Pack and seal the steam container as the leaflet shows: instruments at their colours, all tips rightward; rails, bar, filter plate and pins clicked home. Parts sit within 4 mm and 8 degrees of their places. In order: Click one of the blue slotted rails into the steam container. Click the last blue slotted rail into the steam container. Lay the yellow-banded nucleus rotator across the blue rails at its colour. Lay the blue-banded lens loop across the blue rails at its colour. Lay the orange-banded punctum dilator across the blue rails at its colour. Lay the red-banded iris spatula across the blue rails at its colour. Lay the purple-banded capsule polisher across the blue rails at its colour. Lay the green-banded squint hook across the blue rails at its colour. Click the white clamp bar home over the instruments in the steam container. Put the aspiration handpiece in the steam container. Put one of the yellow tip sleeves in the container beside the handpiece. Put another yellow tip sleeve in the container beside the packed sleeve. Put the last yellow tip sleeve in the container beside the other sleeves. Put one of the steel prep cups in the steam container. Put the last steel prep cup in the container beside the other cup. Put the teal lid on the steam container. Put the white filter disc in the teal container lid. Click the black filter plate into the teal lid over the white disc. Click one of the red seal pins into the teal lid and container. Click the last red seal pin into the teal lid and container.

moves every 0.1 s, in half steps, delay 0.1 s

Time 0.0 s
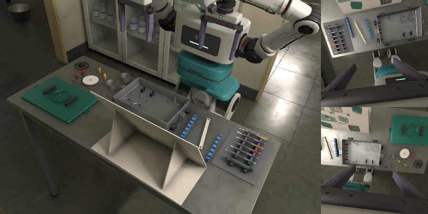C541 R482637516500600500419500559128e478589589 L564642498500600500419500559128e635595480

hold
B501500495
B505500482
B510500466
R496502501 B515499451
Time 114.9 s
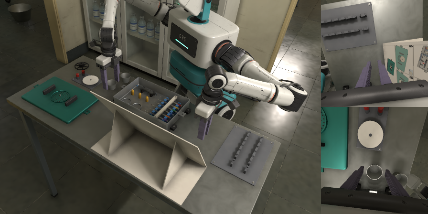C541 R450712529500600500555500584074e454618599 L551691429500600500445500417023e622647437

hold
R500500500500500500460
R500500500500500500490
R500500500500500500490
R500500500500500500490
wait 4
R500482500
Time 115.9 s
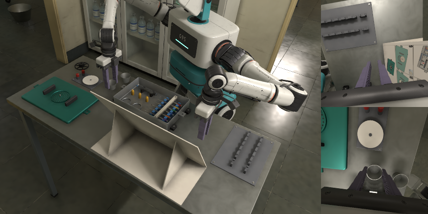C541 R450712529500600500555500584049e454618599 L551692429500600500445500417023e622647437

R501458498
R506430492
R514410485e522462498
R528408469e529458479
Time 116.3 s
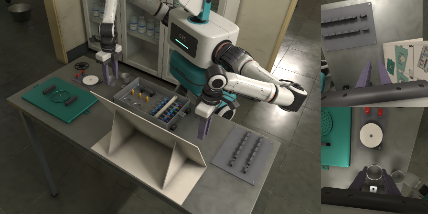C541 R451703528500600499555500584049e455615600 L551692429500600500445500417023e622647437

R540422451
R553452434
R561482424
R563516423
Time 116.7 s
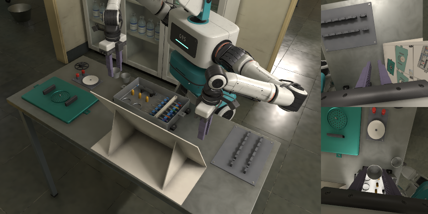C541 R459687518500600500555500584049e461608592 L551692429500600500445500417023e622647437

R556544429e521512425
R540572451e512522442
R521588473e497530463
R508576491
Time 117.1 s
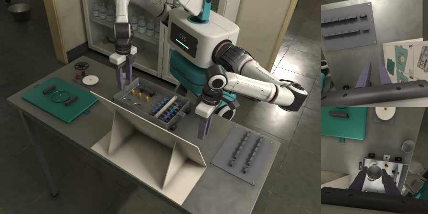C541 R471695503500600501555499584049e466611575 L551692429500600500445500417023e622647437

R501550498
R500524500
hold
R498500501
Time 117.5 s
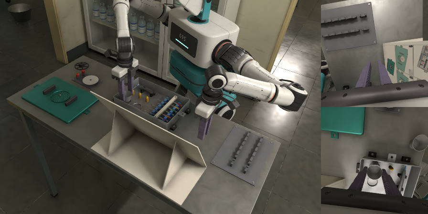C541 R472707501500600500555500584049e464616572 L551692429500600500445500417023e622647437

hold
hold
hold
R500506500
R500514500
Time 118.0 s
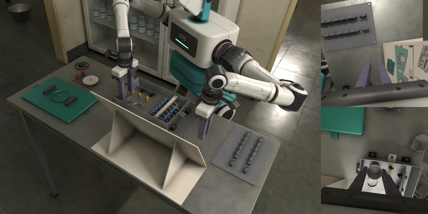C541 R472707502500600500555500584049e464616572 L551692429500600500445500417023e622647437

R502518499
R502514499
R501508502
hold
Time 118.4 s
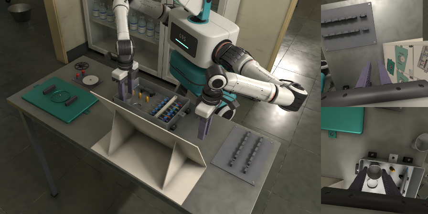C541 R472711501500600500555500584049e463617572 L551692429500600500445500417023e622647437

hold
R500500500500500500511
hold
hold
hold
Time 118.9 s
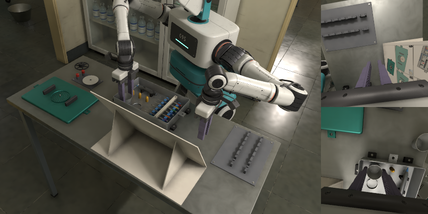C541 R472711502500600500555500584060e463617572 L551692429500600500445500417023e622647437

hold
hold
R500496500
R500480500
R498458501500500500514
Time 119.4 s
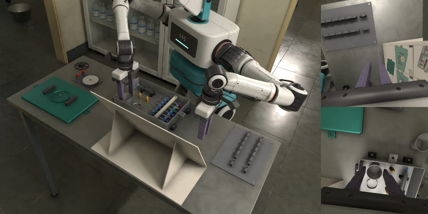C541 R472710502500600500555500584060e463617572 L551692429500600500445500417023e622647437

R498430507
R499412517
R494424550e503458558
R489452583e493462583
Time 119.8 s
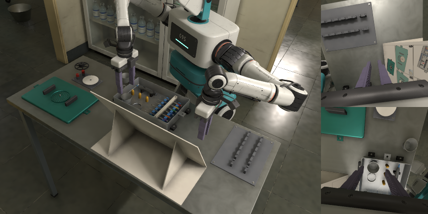C541 R471693507500600499555500584074e465609580 L551692429500600500445500417023e622647437

R486476602e485476596
R484494609e483488603
R485504611e485496605
R486512606
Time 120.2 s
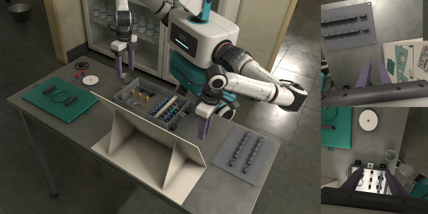C541 R469690527500600499555501584074e462605598 L551692429500600500445500417023e622647437

R487538589
R491564567
R495566539
R498550513
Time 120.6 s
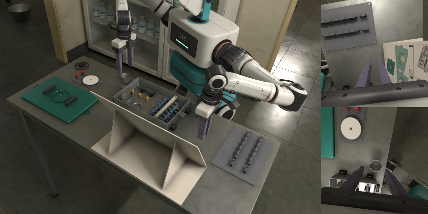C541 R467699545500600499555501584074e459609616 L551692429500600500445500417023e622647437

R501526502e499502488
hold
hold
R500500500
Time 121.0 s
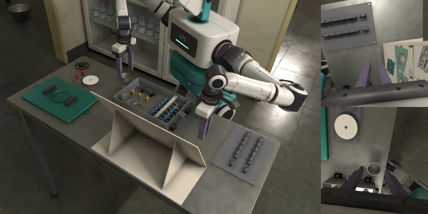C541 R467704545500600500555500584074e458611615 L551692429500600500445500417023e622647437

R500504500
R500516500
R500528500
R499532498
R500530500500500500460e488518493
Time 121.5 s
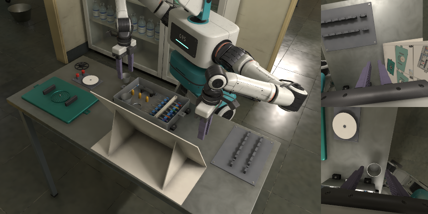C541 R467707545500600500555500584074e457612614 L551691429500600500445500417023e622647437

R500520500500500500460e491516497
R500508500500500500460e496508499
hold
hold
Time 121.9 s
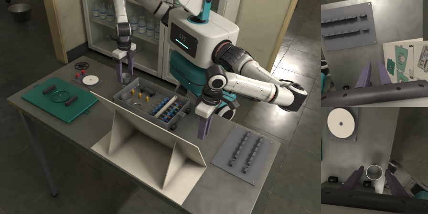C541 R467712545500600500555500584074e455615613 L551692429500600500445500417023e622647437

R498500501500500500460
R498500501500500500490
R500500500500500500490
R500500500500500500490
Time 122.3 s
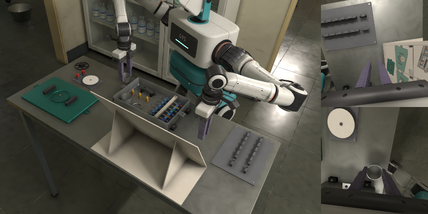C541 R466712545500600500555500584049e455615613 L551692429500600500445500417023e622647437

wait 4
R501482498
R503458495
R506432484
R511416467
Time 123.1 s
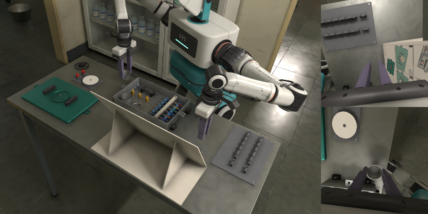C541 R467706544500600500555500584049e456613614 L551692429500600500445500417023e622647437

R521422444e524462455
R529440423
R535464408
R537484401
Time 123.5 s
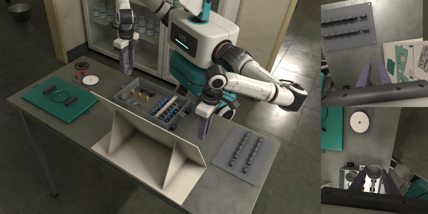C541 R472690530500600501555499584049e461606605 L551692429500600500445500417023e622647437

R537496399498500501500e525498401
R536504397e530504404
R536516397e532516403
R534530404e530526410
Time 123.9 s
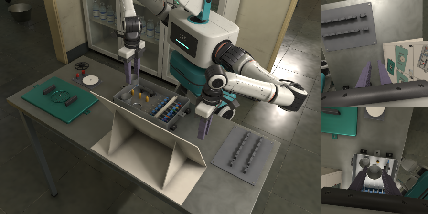C541 R480690508500600501555499584049e466606582 L551691429500600500445500417023e622647437

R526556426e521534425
R516576449
R507570473
R500550492
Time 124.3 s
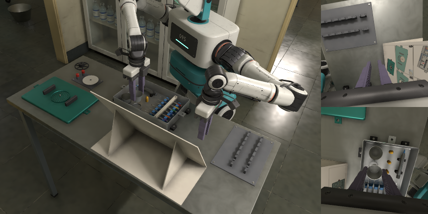C541 R485702493500600501555499584049e471613565 L551692429500600500445500417023e622647437

R498526501
hold
hold
hold
R499508502
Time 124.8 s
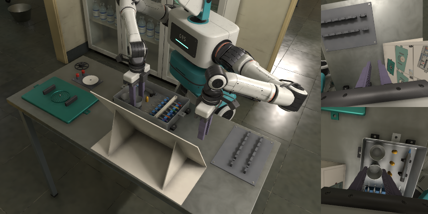C541 R485707493500600500555500584049e470617563 L551692429500600500445500417023e622647437

R499516502
R501518502
R500516500
R500512500
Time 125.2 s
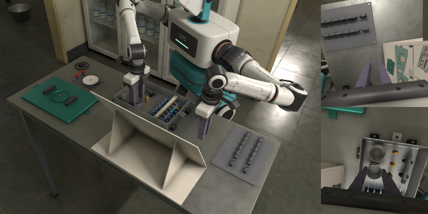C541 R485710493500600500555500584049e470618563 L551692429500600500445500417023e622647437

hold
hold
R501502502500500500511
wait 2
R500502500
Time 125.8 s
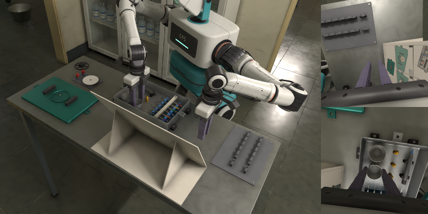C541 R485711493500600500555500584053e470618563 L551692429500600500445500417023e622647437

hold
hold
R500490500
R500472500
